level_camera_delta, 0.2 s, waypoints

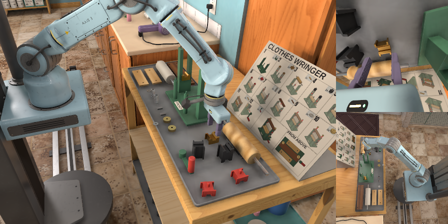R 150 577 741, 0 100 0, -33 0 94, 47. Base. Camera 644, 0 58 81, 100 -1 0

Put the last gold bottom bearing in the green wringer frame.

R499501500500500500500 B500500500
